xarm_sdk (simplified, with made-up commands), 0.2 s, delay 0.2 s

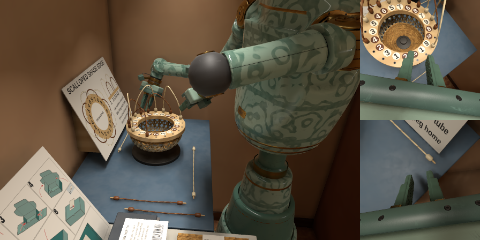R 426 -500 66, 39 26 -88, 64 -76 6, 26. L 305 -132 228, 34 -60 -72, -87 -49 0, 24. Base. Camera 524 779 651, -19 -87 -46, -98 20 3
right.set_servo_cartesian([425.5, -499.6, 65.8, 175.9, -27.6, 42.0])
right.set_gripper_position(198)
left.set_servo_cartesian([304.8, -131.8, 228.1, -179.9, -43.8, -61.0])
left.set_gripper_position(183)
base.move(0.0, 0.0, 0.0)

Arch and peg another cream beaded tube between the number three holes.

right.set_servo_cartesian([442.0, -510.2, 52.8, 175.7, -27.5, 41.7])
left.set_servo_cartesian([304.6, -131.8, 228.1, -180.0, -43.8, -60.9])
base.move(0.2, -0.2, 0.0)
